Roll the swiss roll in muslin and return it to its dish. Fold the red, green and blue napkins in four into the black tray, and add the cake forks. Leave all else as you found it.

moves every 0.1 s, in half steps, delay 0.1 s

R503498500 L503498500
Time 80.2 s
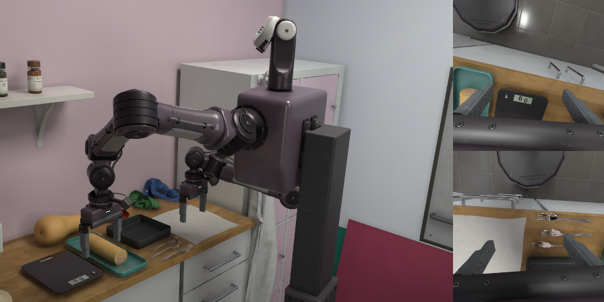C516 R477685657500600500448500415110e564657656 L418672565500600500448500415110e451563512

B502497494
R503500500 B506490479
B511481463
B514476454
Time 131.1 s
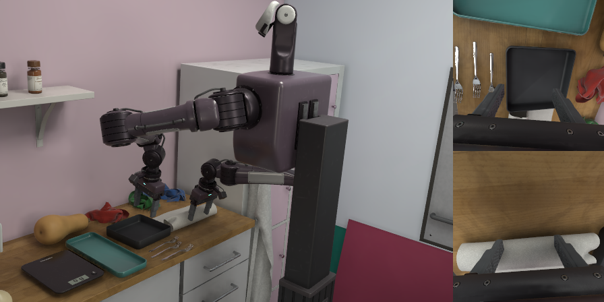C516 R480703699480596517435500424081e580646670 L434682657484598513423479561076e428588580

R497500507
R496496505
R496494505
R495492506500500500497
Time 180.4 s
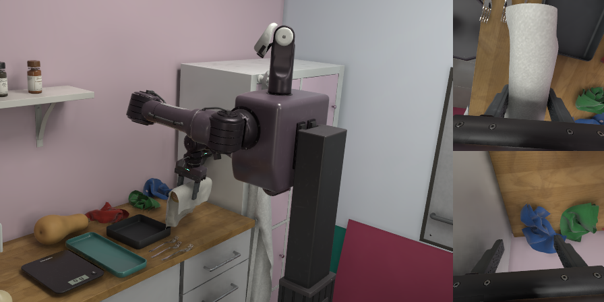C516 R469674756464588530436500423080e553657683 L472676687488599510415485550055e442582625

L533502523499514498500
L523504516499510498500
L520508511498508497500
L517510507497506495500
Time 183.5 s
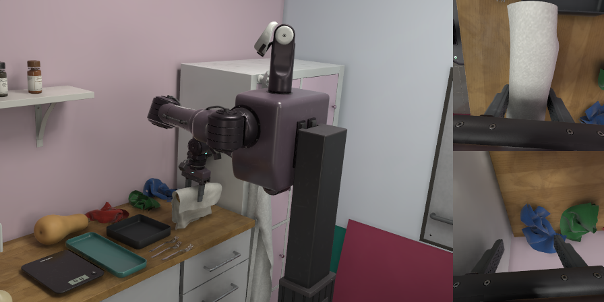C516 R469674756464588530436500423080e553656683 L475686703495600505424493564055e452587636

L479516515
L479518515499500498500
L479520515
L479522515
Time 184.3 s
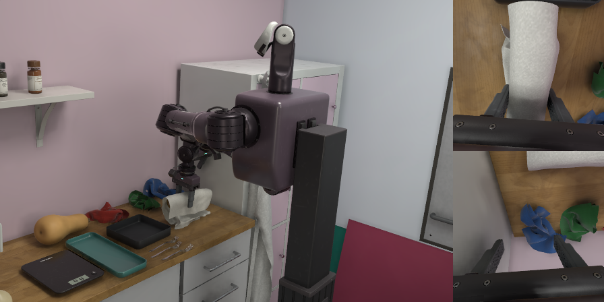C516 R469674756464588530436500423080e553656683 L465696711496600504424495564055e459594641

L485516510
L489514508
L491512504500500500500
L491508501
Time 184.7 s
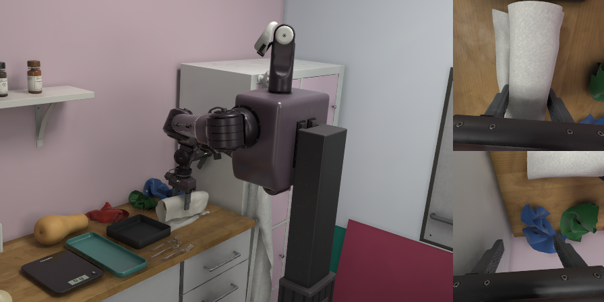C516 R469674756464588530436500423080e553656683 L462700714497600503424496565055e464598644

L496504498
L498498497
hold
hold
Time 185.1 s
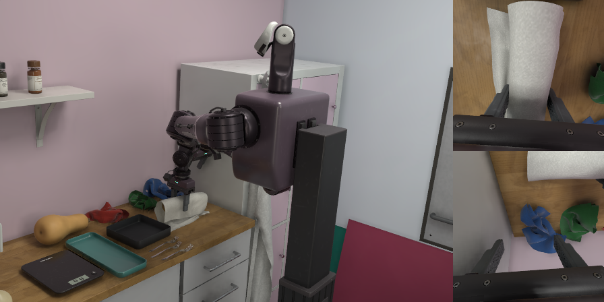C516 R469674756464588530436500423080e553656683 L461701715497600503424496565055e467600645

hold
hold
hold
L500498493
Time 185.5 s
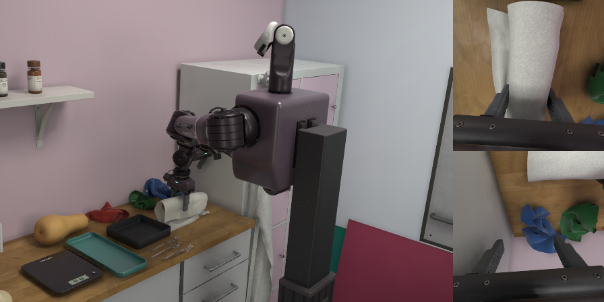C516 R469674756464588530436500423080e553656683 L461701715497600503424496565055e467600645

L498498490
L499496491
hold
L504496495499500498500
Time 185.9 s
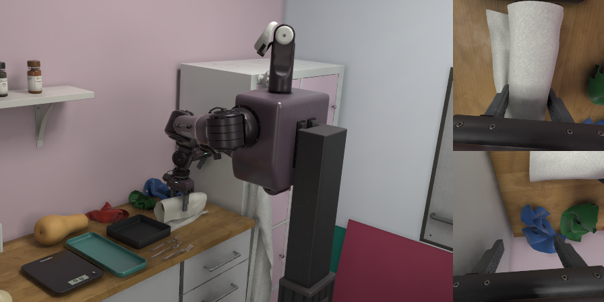C516 R469674756464588530436500423080e553656683 L460701714497600503424496564055e466600644

hold
L501498494
hold
hold
hold
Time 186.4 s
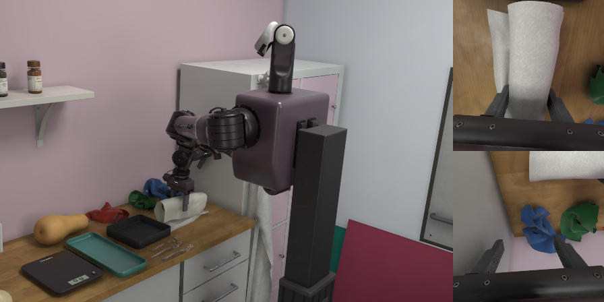C516 R469674756464588530436500423080e553656683 L460702714498600502424497565055e467600644

hold
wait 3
Le503516498
Le505528497
L501498494e509530496
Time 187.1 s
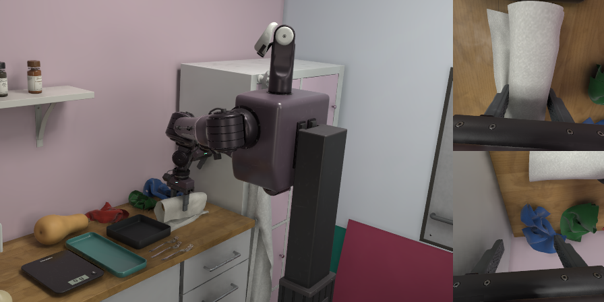C516 R469674756464588530436500423080e553656683 L460701714498600502424497564055e466601644

Le513526498
Le510524498
Le510522498
hold
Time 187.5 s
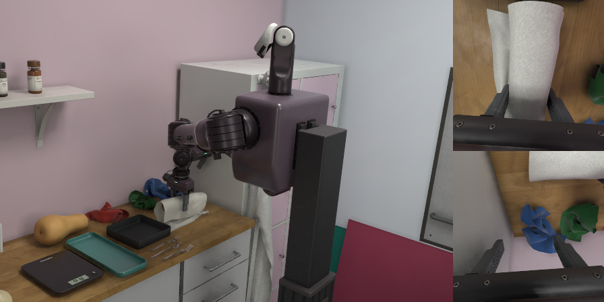C516 R469674756464588530436500423080e553657683 L460702714498600502424497565055e467607643

Le509518496
hold
Le505520494
Le504522492
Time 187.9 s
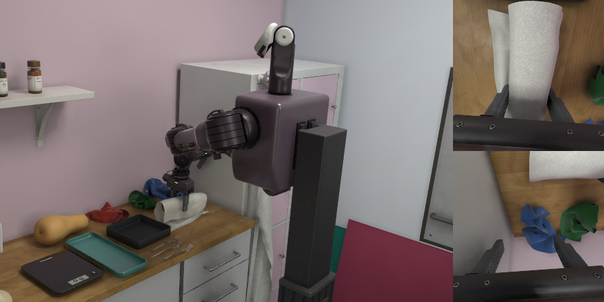C516 R469674756464588530436500423080e553657683 L460702714498600502424497565055e467611642

Le504532488
Le505544482
Le503554476
Le504550478
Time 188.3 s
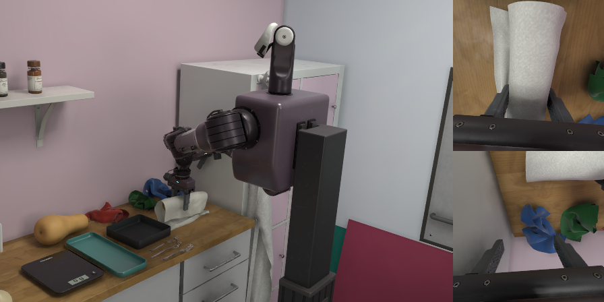C516 R469674756464588530436500423080e553657683 L461701715498600503424496565055e467613641

Le505538482
Le508528487
Le511534485
Le510530486
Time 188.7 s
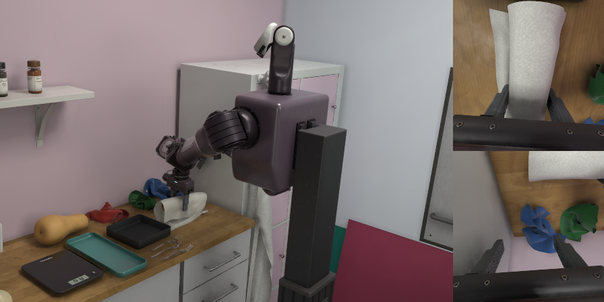C516 R469674756464588530436500423080e553657683 L460702714498600502424497565055e468622637

L499498496
L499504496
L500506497
L502510496
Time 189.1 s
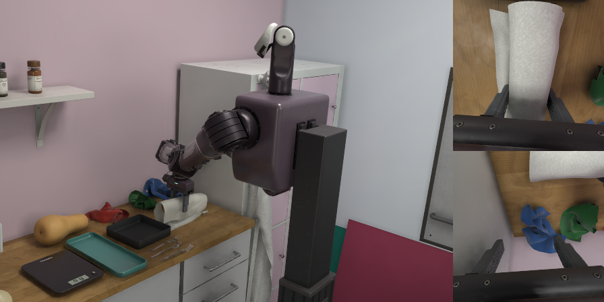C516 R469674756464588530436500423080e553657683 L460703714498600502424497565055e470626635

L502510496499500498500
L502510496
L505508497
L507506493500500497500
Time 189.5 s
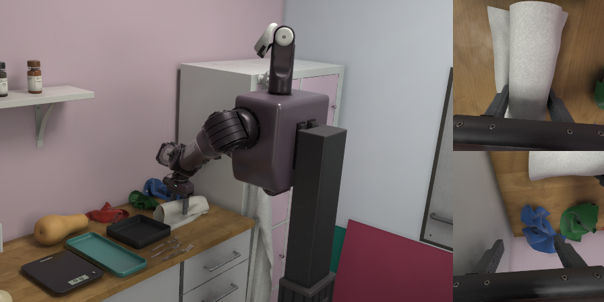C516 R469674756464588530436500423080e553657683 L461706714498600501424498565055e470626636

L508504490
L509506489
L511506488500500500500
L511504488
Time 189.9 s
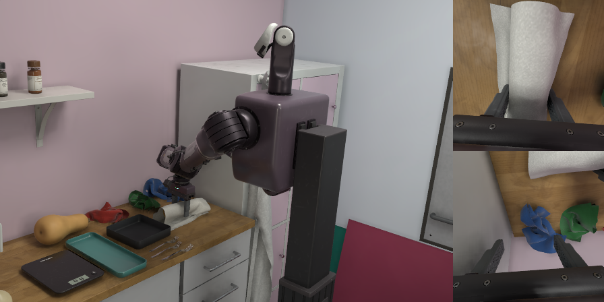C516 R469674756464588530436500423080e553657683 L462708713500600501424499565055e471627635

L511502488499500498500
L509502489
L509504489
L508504490
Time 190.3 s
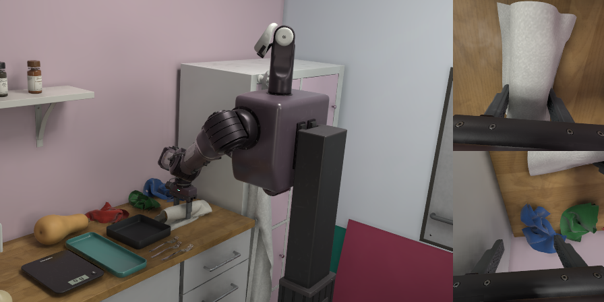C516 R469674756464588530436500423080e553657683 L464709711500600501424500565055e471629634

L506502491
L506500491
L506502491
L507502493
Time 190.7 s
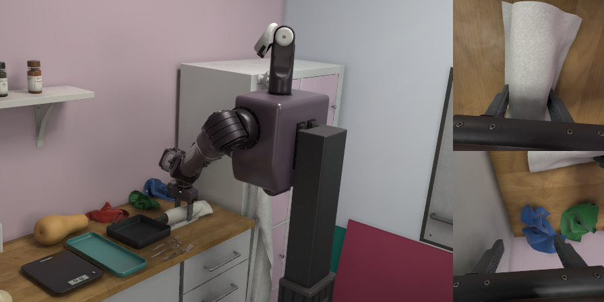C516 R469674756464588530436500423080e553657683 L465710710500600501424500565055e471631632

L505500494
hold
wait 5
L501500494500500500517
hold
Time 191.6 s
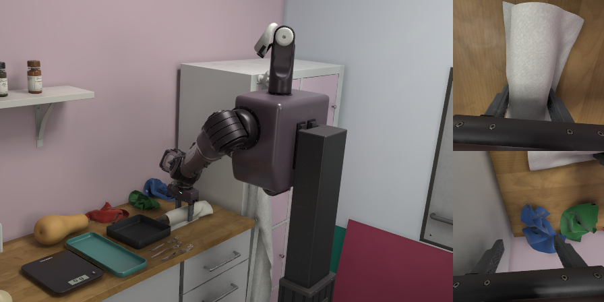C516 R469674756464588530436500423080e553657683 L466711710500600500424500565055e472632632

hold
L500496497
hold
hold
hold
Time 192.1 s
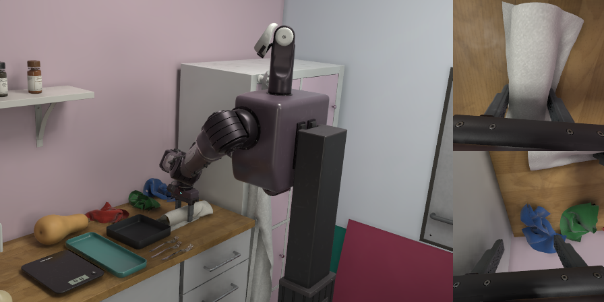C516 R469674756464588530436500423080e553657683 L466711710500600500424500565054e472632632

hold
hold
Le494480512
L502498496e489466520
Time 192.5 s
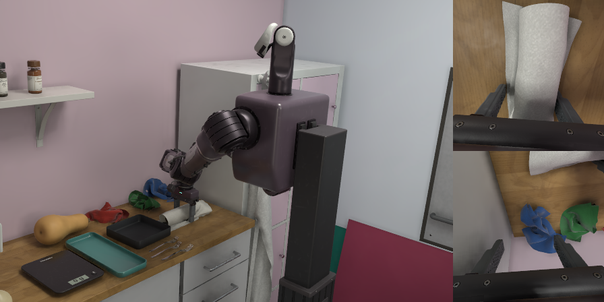C516 R469674756464588530436500423080e553657683 L466711710500600500424500565072e472632632

Le491464521
Le492466520
Le495466521
Le498468518
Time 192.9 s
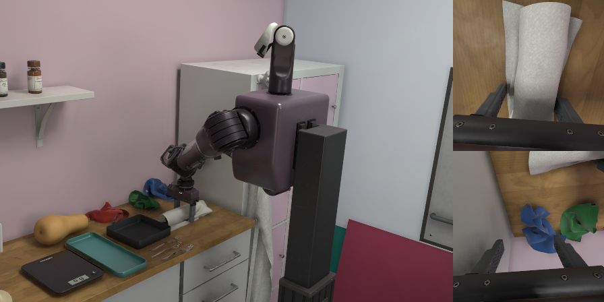C516 R469674756464588530436500423080e553657683 L466711710500600500424500565072e469624636

Le503472518
Le503472518
Le504474517
Le505476514
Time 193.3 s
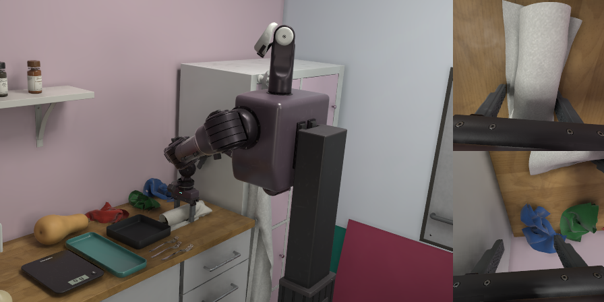C516 R469674756464588530436500423080e553657683 L466711710500600500424500565072e468618639

Le505476514
Le505478514
Le505478514
Le505478511
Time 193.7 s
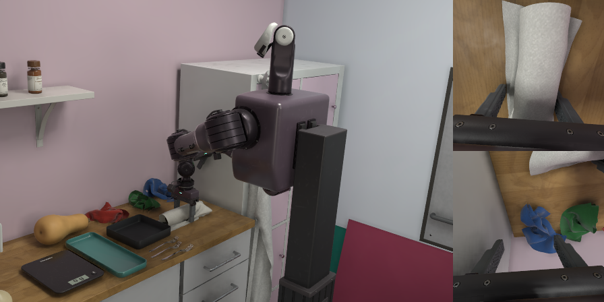C516 R469674756464588530436500423080e553657683 L466711710500600500424500564072e468615640

Le505478511
Le505478511
L501494494501500502500
L499486496
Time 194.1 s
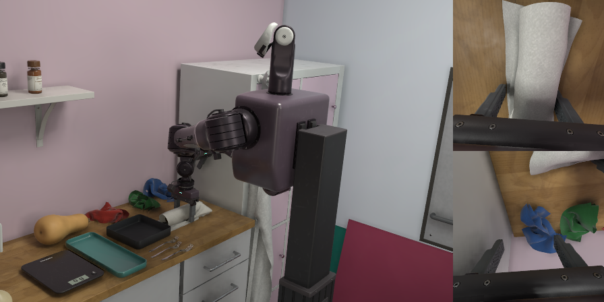C516 R469674756464588530436500423080e553657683 L466711710500600500424500564072e467610642

L498478494502500503500
L498466494503500505500e475476493
L498458494506500505500e468470493
L499452496507500507500
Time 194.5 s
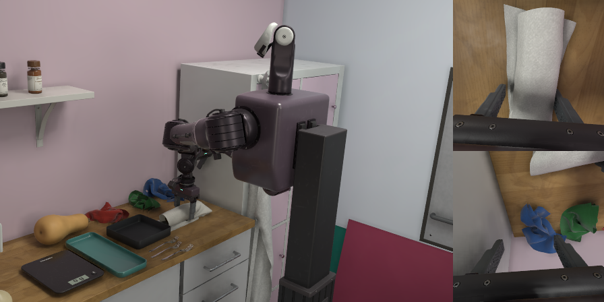C516 R469674756464588530436500423080e553657683 L466706710498600502424497564072e462606641

L499450496507500507500
L498452494505500507500
L498458494505500507500
L498468494505500507500
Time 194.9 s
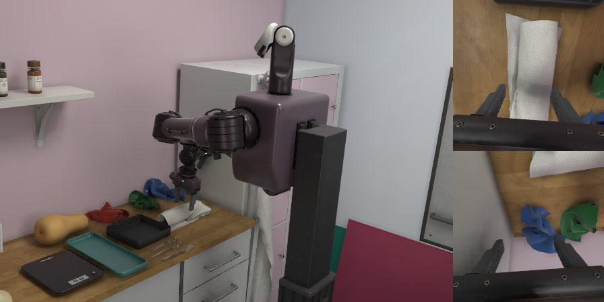C516 R469674756464588530436500423080e553657683 L465695709492599508424489564072e454598637

L495478489503500505500
L492484481504500502500
L488490469503500500503
L481492455501500502500
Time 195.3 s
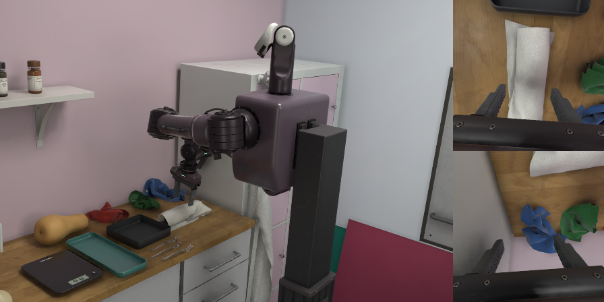C516 R469674756464588530436500423080e553657683 L464690707489599510424485564072e449596633

R500498493 L474490442502500503500
R498500490 L470490433502500503500
R492506481499500498500 L467492425501500502500
R488510472498500497500 L465494419501500502500e453488430
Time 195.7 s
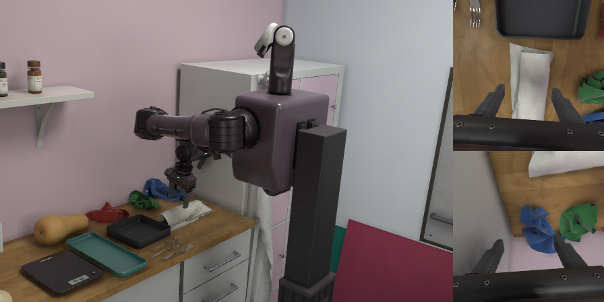C516 R469674756464588530436500423080e553657683 L459689696487598512425482563075e441595624

R483514465497500495500 L463494416501500502500e457482428
R480516458495500493500 L463496416501500502503
R478520452495500493500 L464496420501500502500
R476520451494500495500 L467494425
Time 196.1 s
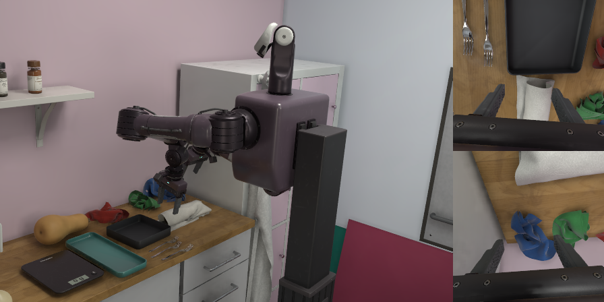C516 R465678748468590528436501423080e553657683 L451688678485598513425480563075e432592607

R477524450494500495500 L472496432501500502504
R478522447495500493500 L476496441
R482524449495500493500 L482498457
R482524454494500495500 L488498472
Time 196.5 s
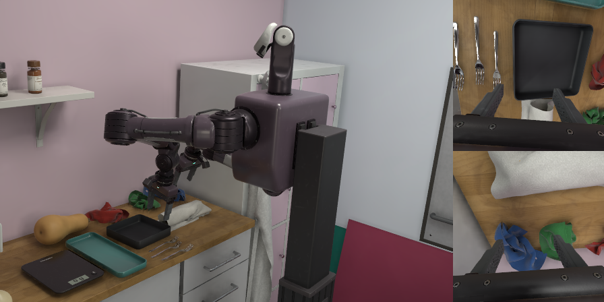C516 R459684736473593524436501423080e552656683 L443687662485598514425479563079e427591589

R485524457494500495500 L496498483
R489522464495500496500
R495522469496500498500
R502522472498500497500
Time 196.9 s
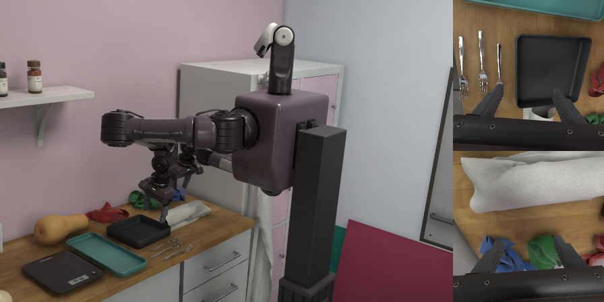C516 R455689727476595520436500423080e551656682 L442687659485598514425479563079e426590587

R505524472498500497500
R506526474496500498500
R508524473496500498500
R507522475498500497500
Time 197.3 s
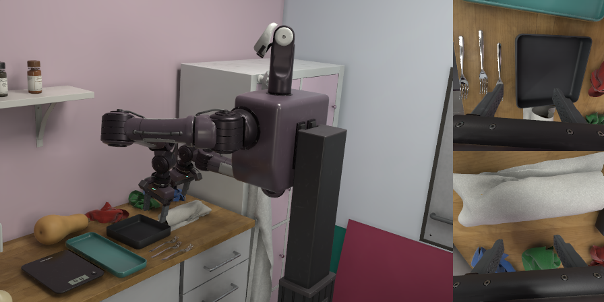C516 R456694722478596518436500423080e552657681 L442687659485598514425479563079e426590587

R506518481
R508512487499500498500
R507506493
R503502498
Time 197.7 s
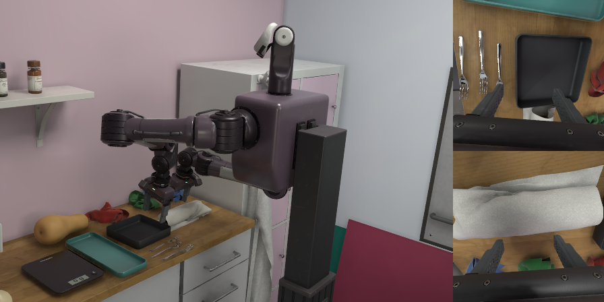C516 R457699718480597517436501424080e553658679 L442687659485598514425479563079e426590587

hold
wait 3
L503498500
R504498502 L502500503
L502500503
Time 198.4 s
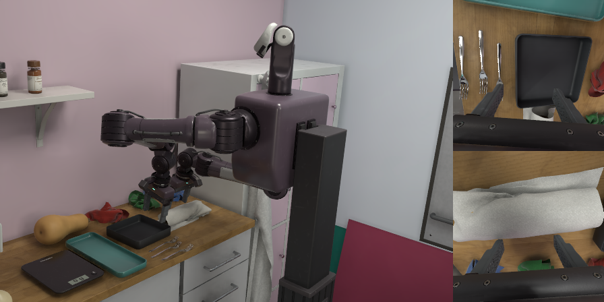C516 R457699717480597517436501423080e554658679 L442687659485598514425479563079e426590587

R503498500 L504498502
hold
hold
R504502499
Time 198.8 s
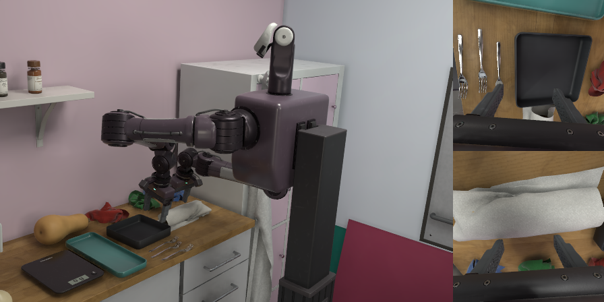C516 R457699718480597517436501423080e554658679 L442687660485598514425479563079e426591587

R504508499
R506510498
R506508498
R509504496
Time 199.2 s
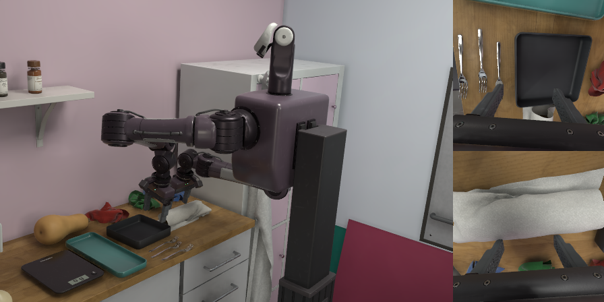C516 R458700718480597517436500423080e554658679 L442687660485598514425479563079e426591587

R510498493
R511494492
R513492491
R513492491
